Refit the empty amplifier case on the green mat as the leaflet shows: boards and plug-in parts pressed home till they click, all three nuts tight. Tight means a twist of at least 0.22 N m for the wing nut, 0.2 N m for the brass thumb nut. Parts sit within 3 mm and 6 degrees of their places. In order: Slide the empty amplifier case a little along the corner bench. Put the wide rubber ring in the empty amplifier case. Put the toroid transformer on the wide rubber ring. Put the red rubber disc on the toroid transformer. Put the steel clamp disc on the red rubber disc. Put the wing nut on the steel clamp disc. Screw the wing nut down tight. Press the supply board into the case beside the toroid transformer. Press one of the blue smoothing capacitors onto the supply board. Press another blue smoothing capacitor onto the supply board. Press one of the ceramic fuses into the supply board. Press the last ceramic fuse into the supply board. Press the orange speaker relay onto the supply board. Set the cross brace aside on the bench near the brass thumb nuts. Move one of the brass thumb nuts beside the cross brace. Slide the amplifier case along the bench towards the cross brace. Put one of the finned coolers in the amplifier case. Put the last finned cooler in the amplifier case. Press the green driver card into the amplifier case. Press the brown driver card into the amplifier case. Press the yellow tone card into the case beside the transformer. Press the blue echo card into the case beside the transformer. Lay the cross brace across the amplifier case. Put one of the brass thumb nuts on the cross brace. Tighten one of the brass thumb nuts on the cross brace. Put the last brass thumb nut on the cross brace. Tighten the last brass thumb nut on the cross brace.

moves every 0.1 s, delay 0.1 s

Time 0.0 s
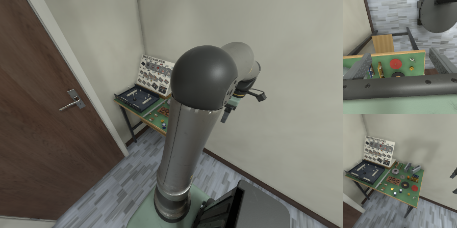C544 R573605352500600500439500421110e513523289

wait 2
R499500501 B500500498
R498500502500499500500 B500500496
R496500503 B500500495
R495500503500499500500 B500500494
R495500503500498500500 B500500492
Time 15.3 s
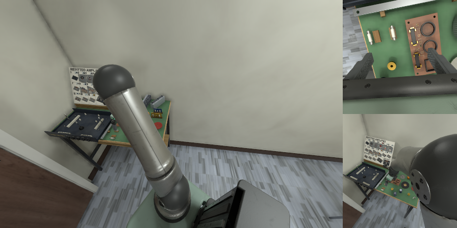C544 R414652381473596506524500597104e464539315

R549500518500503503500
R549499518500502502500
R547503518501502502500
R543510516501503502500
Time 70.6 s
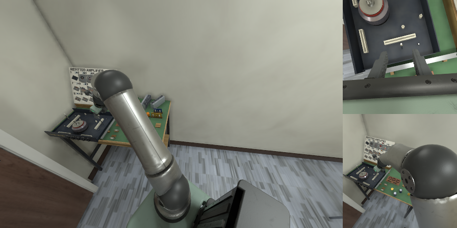C544 R383639390449584517532500595046e466542322

R549499516502506506500
R549501516502506506500
R545509514501505505500e540497514
R538518511501504504500e537505520
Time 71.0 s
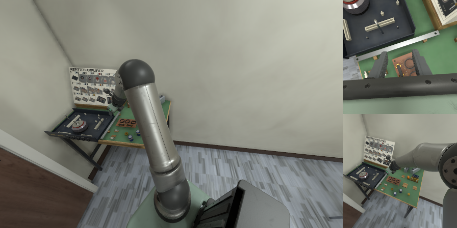C544 R404639397444579525541500591046e483538326

R527528509501503503500e531512526
R515534505e526519530
R506536502
R502531501
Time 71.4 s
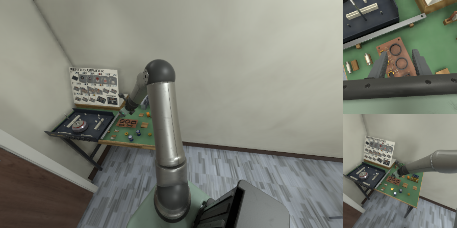C544 R414650400442576528544500590046e493543335

R500518500
R500506500500501500500
hold
hold
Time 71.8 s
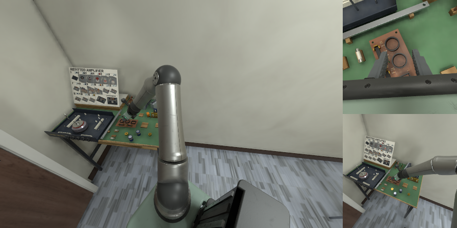C544 R415659400442576528544500590046e497550342

R500508499500500500496
R499515498
R499517499
R499514499
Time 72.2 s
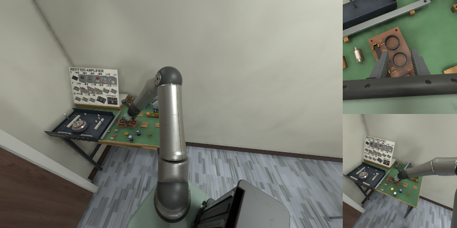C544 R415662399442576529544500590042e499553345

R500509500
hold
hold
hold
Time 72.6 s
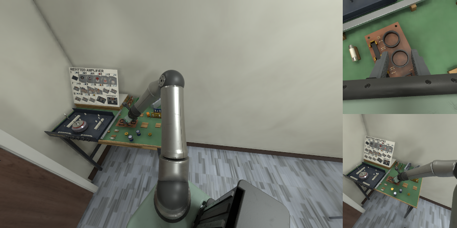C544 R414666399442576528544500590042e502557348

R501500500500500500460
R500500500500500500460
R500500500500500500460
hold
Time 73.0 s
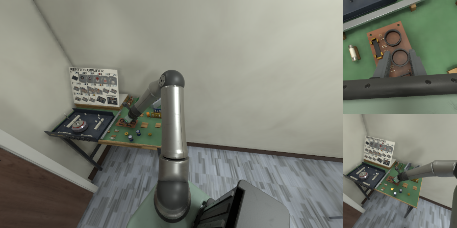C544 R414666399442576528544500590034e502557348

R500492500
R500479500
R500469499
R500467499
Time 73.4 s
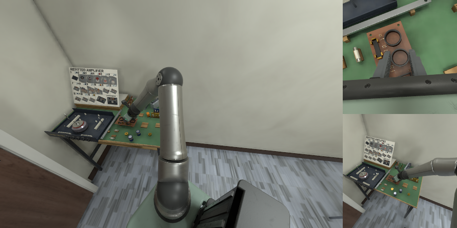C544 R415658399442576529544500590034e498549341

R500467500
R500466500
R497467500
R493468501
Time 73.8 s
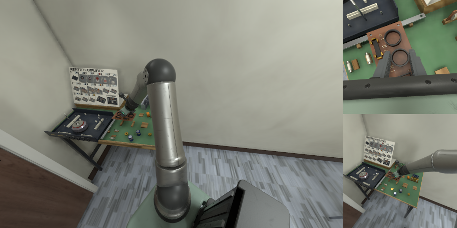C544 R414645399442576529544500590034e492541332

R481476504
R463489507
R449498509500501500500
R446501509
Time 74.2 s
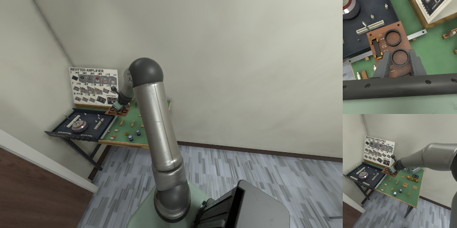C544 R400637402442577528545501590034e478540326

R446500509
R446500509501501500500
R446500509
R447500509
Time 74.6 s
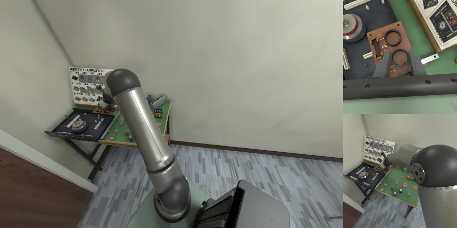C544 R379637405443577529545500589034e464547327

R447500509500501501500
R447500509
R448502509
R450507510501501500500
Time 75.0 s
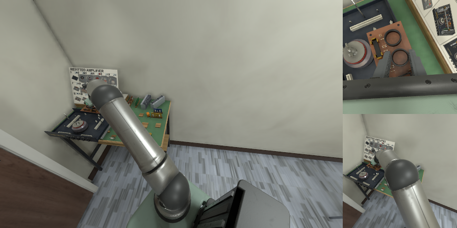C544 R355637410443577529546500589034e447560328

R457516508
R468527505500501501500
R481533504
R492534503
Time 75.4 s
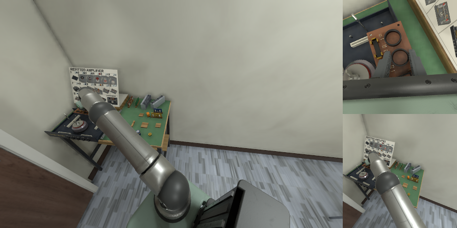C544 R338648412444577530547500588034e432584331

R498525502
R501511501
R501502500
hold
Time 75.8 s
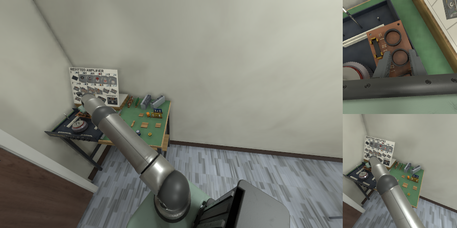C544 R337654413443576530547500588034e432587332

hold
hold
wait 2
R502507500499496498500
R503514499498493497500
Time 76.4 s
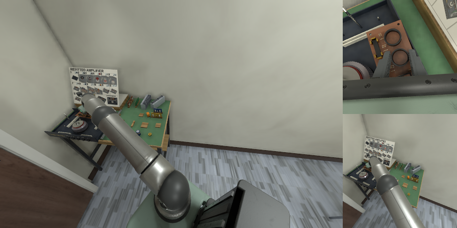C544 R338655413443577529545500589034e432588333

R503517500498494498500
R500513499
R500511500
R499510500
